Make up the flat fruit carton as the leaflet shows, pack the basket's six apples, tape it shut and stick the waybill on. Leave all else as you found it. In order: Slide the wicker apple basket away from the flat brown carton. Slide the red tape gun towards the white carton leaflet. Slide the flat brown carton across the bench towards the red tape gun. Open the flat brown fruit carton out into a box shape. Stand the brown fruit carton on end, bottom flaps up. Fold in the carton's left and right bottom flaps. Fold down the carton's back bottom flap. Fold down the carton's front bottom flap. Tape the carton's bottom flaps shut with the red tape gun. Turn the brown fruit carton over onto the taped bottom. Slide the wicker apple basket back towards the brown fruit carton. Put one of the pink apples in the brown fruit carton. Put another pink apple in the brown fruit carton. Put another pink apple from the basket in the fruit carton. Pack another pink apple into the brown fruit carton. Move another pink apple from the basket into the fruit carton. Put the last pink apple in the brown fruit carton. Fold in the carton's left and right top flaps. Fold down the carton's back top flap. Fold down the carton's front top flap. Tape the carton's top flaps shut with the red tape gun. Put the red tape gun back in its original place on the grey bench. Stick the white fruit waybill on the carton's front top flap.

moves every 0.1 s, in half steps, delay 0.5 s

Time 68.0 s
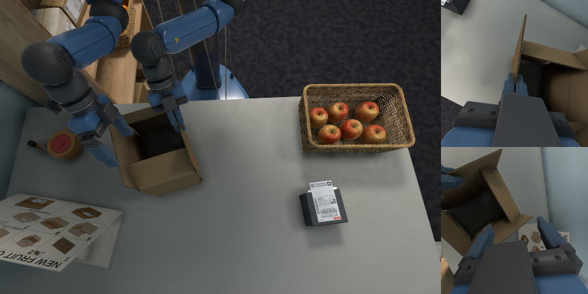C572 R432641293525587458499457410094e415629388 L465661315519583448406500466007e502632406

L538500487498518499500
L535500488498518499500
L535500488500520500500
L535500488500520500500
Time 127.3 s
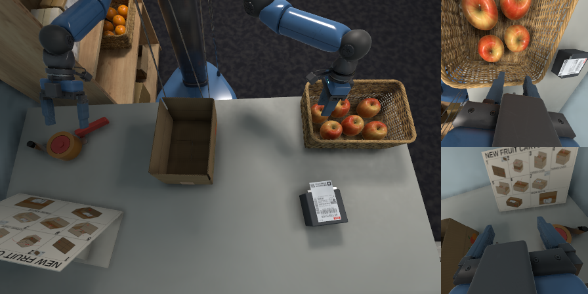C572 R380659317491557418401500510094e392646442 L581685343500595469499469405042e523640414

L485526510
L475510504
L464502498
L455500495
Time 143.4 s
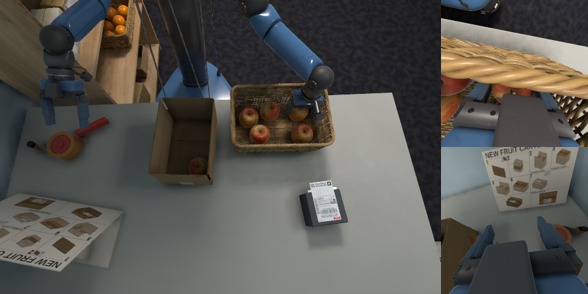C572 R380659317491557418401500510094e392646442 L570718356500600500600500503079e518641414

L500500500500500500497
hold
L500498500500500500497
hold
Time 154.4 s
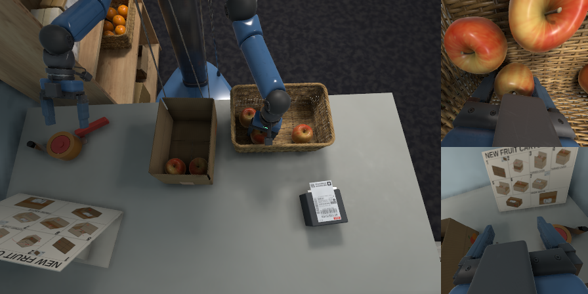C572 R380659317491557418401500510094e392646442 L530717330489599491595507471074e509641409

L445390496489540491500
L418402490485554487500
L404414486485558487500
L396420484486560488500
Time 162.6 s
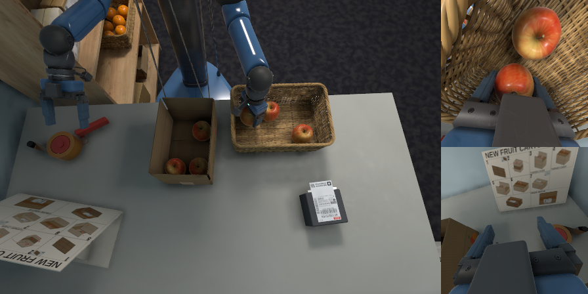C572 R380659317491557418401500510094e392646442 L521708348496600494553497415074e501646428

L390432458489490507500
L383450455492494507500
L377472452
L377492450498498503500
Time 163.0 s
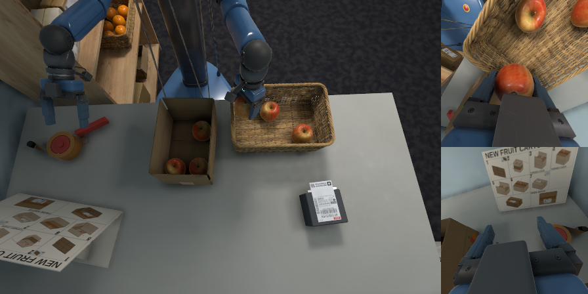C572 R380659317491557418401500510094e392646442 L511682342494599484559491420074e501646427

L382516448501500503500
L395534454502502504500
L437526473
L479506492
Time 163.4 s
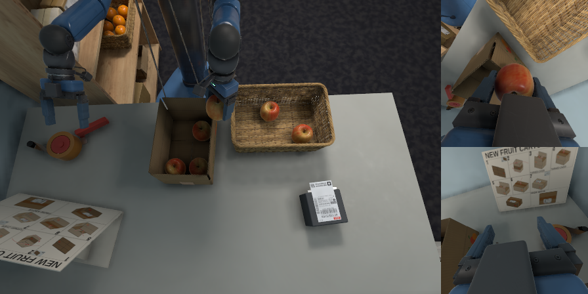C572 R380659317491557418401500510094e392646442 L488667333490596474565487425074e498645420

hold
L502498501
L501508503502500501500
L496546514517502503500
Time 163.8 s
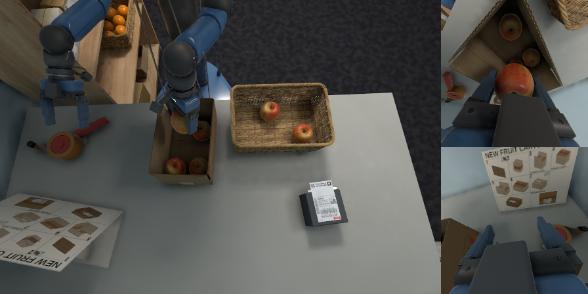C572 R380659317491557419401500510094e392646442 L461671321488596475565489425074e490641408

L491586527532506505500
L484598539542508508500
L481594549546508508500
L481592554542506508500
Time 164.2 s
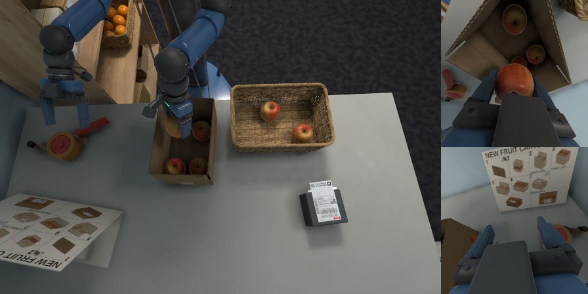C572 R380659317491557418401500510094e392646442 L460671321488596475565489425074e490641408

L481590549531506506500
L488586530517504503500
L496578511
L499562502
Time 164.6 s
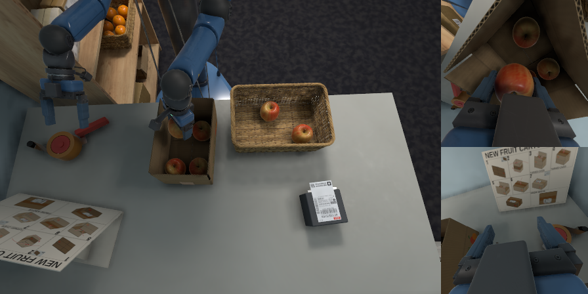C572 R380659317491557418401500510094e392646442 L458687327484599496562507422074e490640405

L500546500500500500507
L501524498
hold
hold
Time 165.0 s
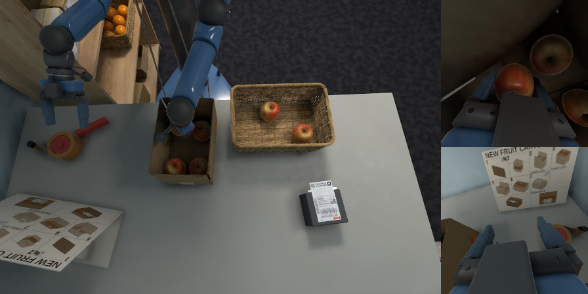C572 R380659317491557418401500510094e392646442 L454708336480596521559529424074e488637399

hold
hold
L509466492
L515428481497498501500
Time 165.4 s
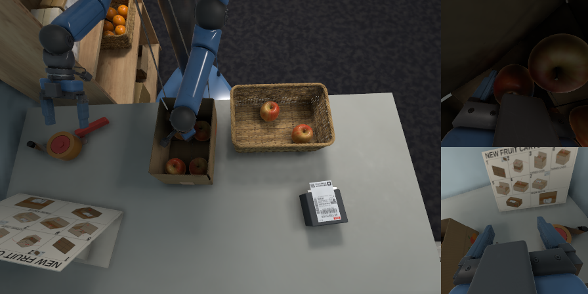C572 R380659317491557418401500510094e392646442 L454718337480596522558529424077e487636396

L512398475489498498500
L510380471477496496504
L513376461460494493500
L522382457452492491500
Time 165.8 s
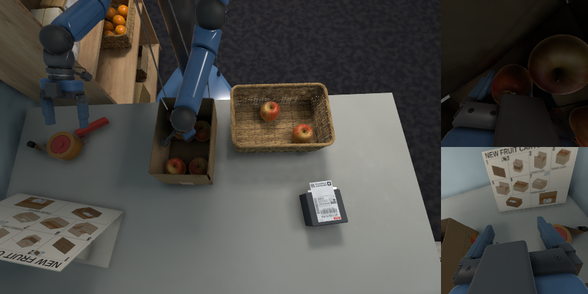C572 R380659317491557418401500510094e392646442 L454715336480596522558529424081e487636397

L551398479463488492500
L583416504476484498500
L604440523485482498500
L616458535488478497500
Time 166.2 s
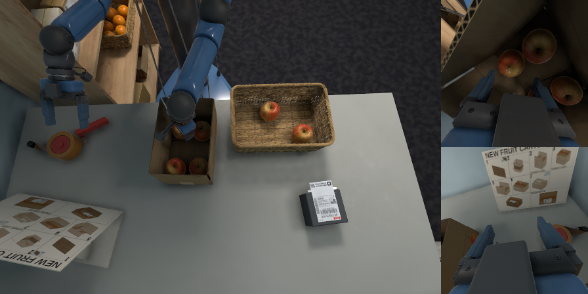C572 R380659317491557418401500510094e392646442 L457694330482598508561518423081e489638401

L622476545490472497500
L622494549494466494500
L617516553500460493500
L614536554506456494500
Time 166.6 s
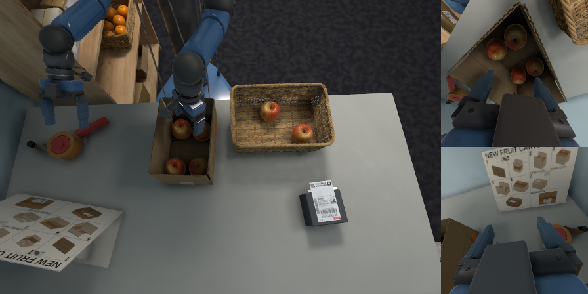C572 R380659317492557418401500510094e392646442 L473673328487597480570495429085e495643413

L611552552509454496500
L609562551514454496500
L607566547517454498500
L607570543520454502500
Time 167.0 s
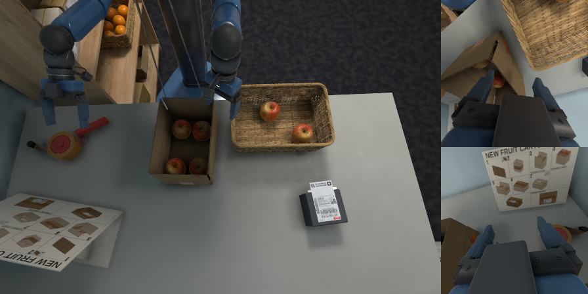C572 R380659317491557418401500510094e392646442 L497670336494596473583490445085e499645424

L601576537519460504500
L589574530515466502500
L555546518509480501500
hold
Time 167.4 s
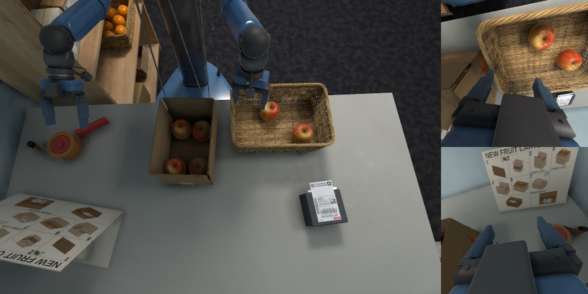C572 R380659317491557418401500510094e392646442 L521682348504598481596491475085e499646433

hold
L499498502
L499504502
L502528501
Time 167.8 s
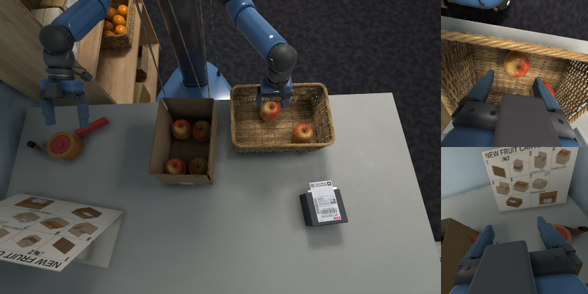C572 R380659317491557418401500510094e392646442 L541698355504600494600496502085e502646430

L502554501
L502564501
L503560499500500500497
L503550499
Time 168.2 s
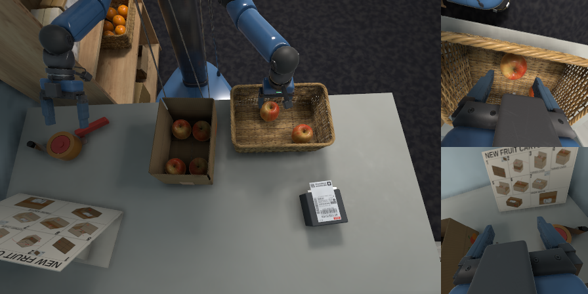C572 R380659317491557418401500510094e392646442 L541699355505600495600495503085e503646429

L502538501
L502522501500500500497
hold
L500500500498500499497
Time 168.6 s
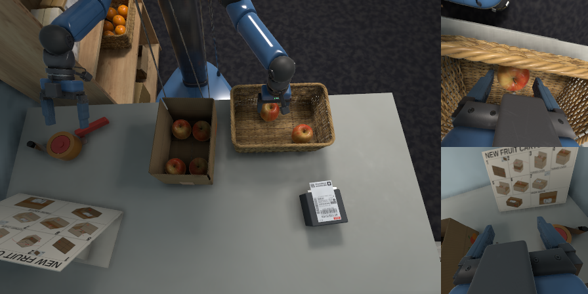C572 R380659317491557418401500510094e392646442 L542712355505600495600496503085e503646429

hold
L499498502500500500497
hold
L500500500500500500497
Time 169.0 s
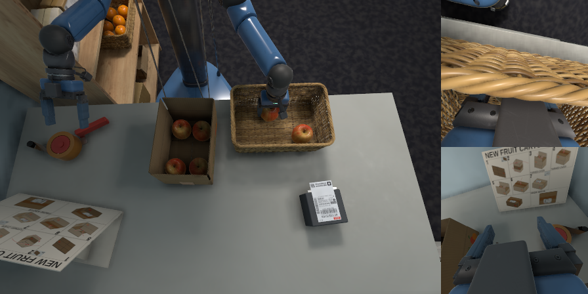C572 R380659317491557418401500510094e392646442 L542718355505600495600496503079e503646428

hold
L500500500500500500497
hold
hold
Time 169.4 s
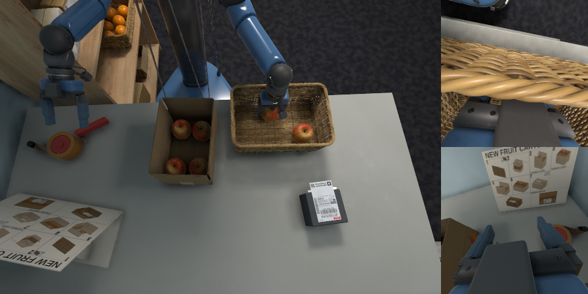C572 R380659317491557418401500510094e392646442 L542717355505600495600495503073e503646428

L500500500500500500497
hold
hold
L500456500
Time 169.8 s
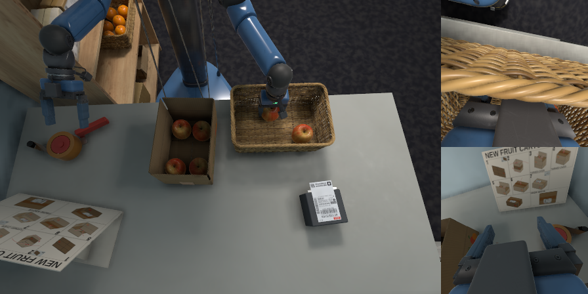C572 R380659317491557418401500510094e392646442 L542717355505600495600495503072e503646428

L498410499501502498500
L491392492502516497500
L480396486501534494500
L469422478503554490500
L461450471505572487500
L456464468504580486500
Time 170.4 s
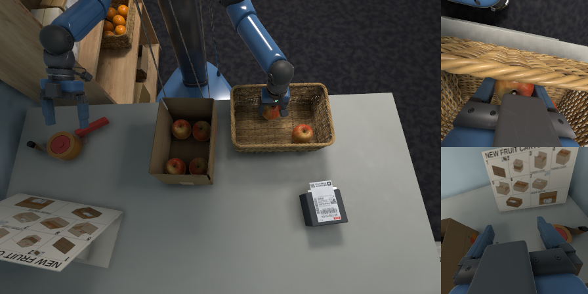C572 R380659317491557418401500510094e392646442 L542711355505600495600495503071e503646429

L456468468504580486500
L455468470504578486500
L455466470504578486500
L453466469504578486500
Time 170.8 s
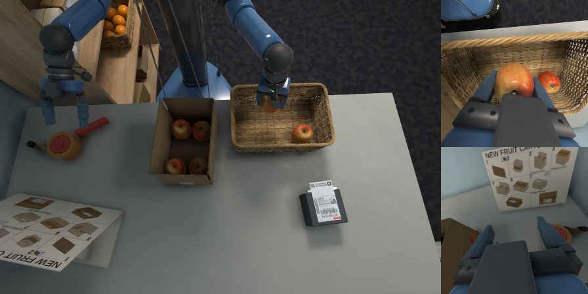C572 R380659317491557418401500510094e392646442 L536691351511599494592488463071e502646428

L453468469504580486500
L452468470504580486500
L451468469504580486500
L450468471504580486500
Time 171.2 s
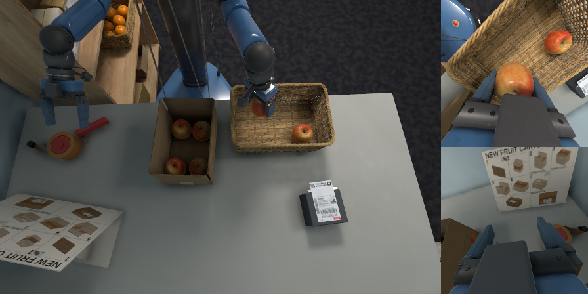C572 R380659317491557418401500510094e392646442 L526684344517598489552481417071e501645426

L447470472504578486500
L445470471504578486500
L445472471504580486500
L444476473504580486500
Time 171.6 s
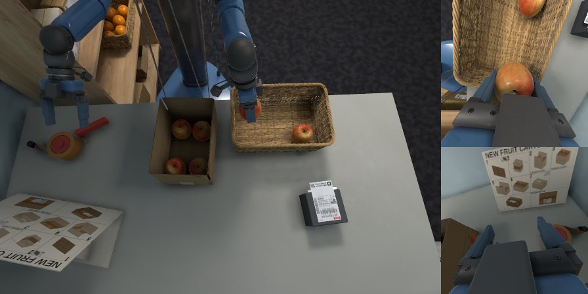C572 R380659317491557418401500510094e392646442 L515677336518596481492482402071e500645424

L443478472502580485500
L440482472504580486500
L439486474504578486500
L436490475504578486500
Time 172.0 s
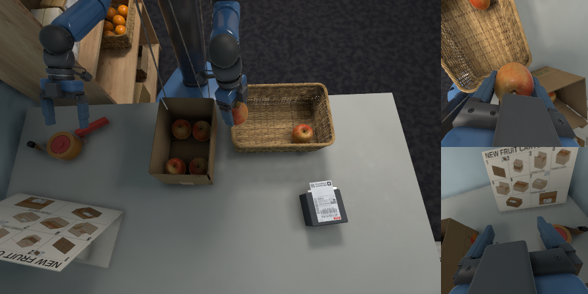C572 R380659317491557418401500510094e392646442 L504671331516595474442488420071e498645421

L434494474504580486500
L434500474504580486500
L434508474504580486500
L434522474504578486500
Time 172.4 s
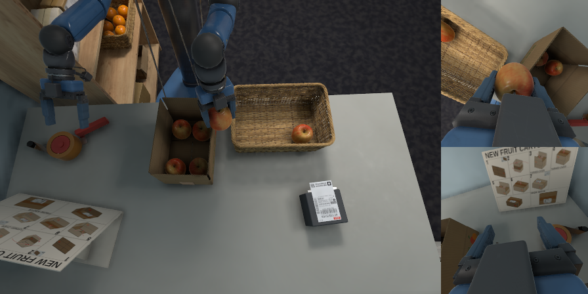C572 R380659317491557418401500510094e392646442 L491667324509595469405498468071e496644416

L440532477503572488500
L464522486501544494500
L489506496501514498500
L502498501500502500500
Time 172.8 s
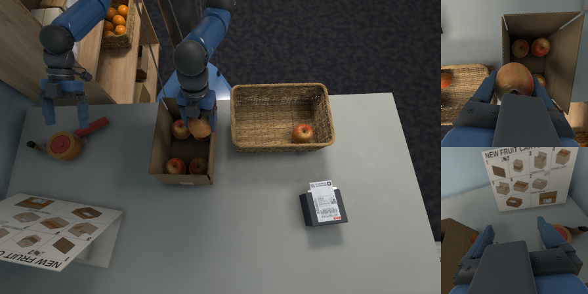C572 R380659317491557418401500510094e392646442 L477667318500595469405509529071e493642409

hold
hold
L504544505510498494500
L508590509523498488500
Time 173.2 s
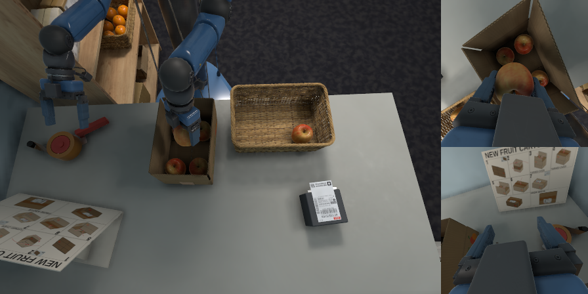C572 R380659317491557419401500510094e392646442 L466672314495596473426514566071e490640404

L516602509532498484500
L524598507536498482500
L527598506531498483500
L522596506523498488500
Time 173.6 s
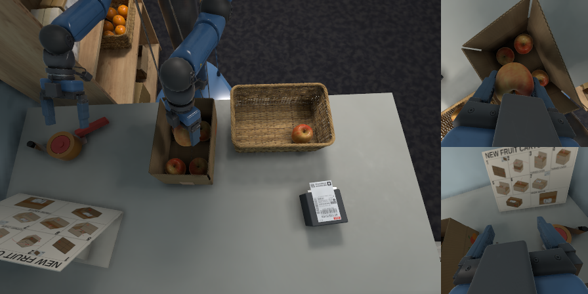C572 R380659317491557418401500510094e392646442 L467676315496597476426514566071e490639403

L515586506513498494500
L505574503
L501560503
L499542502498500499509
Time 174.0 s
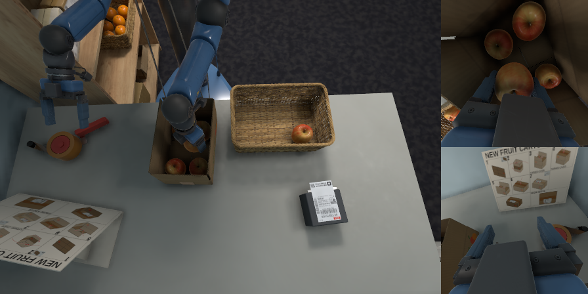C572 R380659317491557418401500510094e392646442 L471696316508600498427507568071e488636396

L500522500
hold
hold
hold
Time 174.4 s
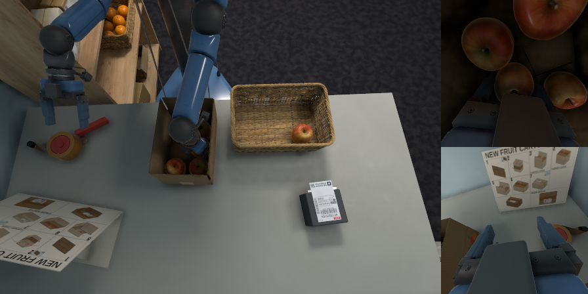C572 R380659317491557418401500510094e392646442 L473717317512599507426504567071e485629385

hold
hold
hold
L499460502
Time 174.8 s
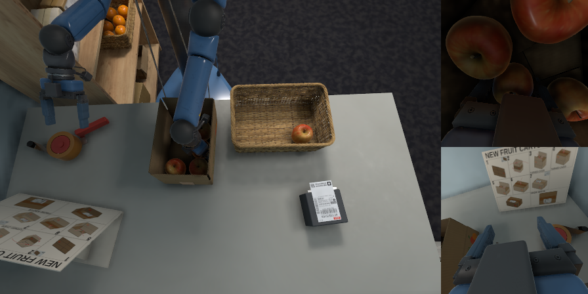C572 R380659317491557418401500510094e392646442 L473719317512599506426505567081e485627383

L495420501
L488400500493502505500
L485392498486502508504
L480388495476502514500
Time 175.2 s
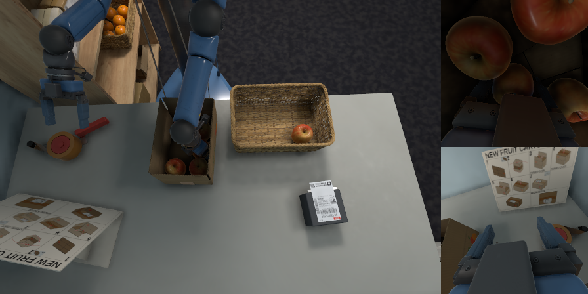C572 R380659317491557418401500510094e392646442 L473719317513599506426505567081e485628383

L474386492466504519500
L499390497470504515500
L545400503484502507500
L588424507
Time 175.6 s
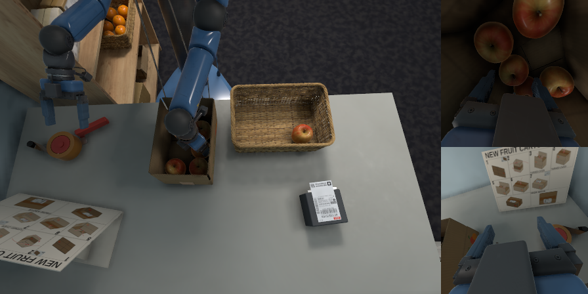C572 R380659317491557418401500510094e392646442 L472702317510599502427506568081e486633391

L614456510
L625486512500498500500
L627510516
L625524519503498499500
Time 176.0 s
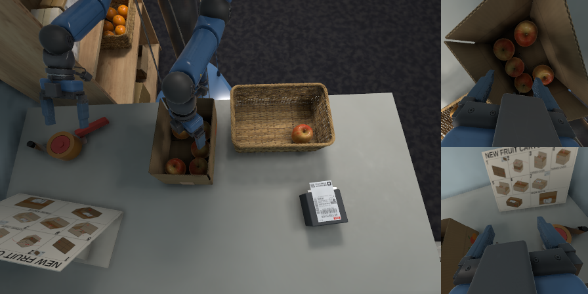C572 R380659317491557418401500510094e392646442 L473675316499598480427513567085e491639402

L622534520
L620540520501496498500
L620542523501496498500
L620542523503496499500
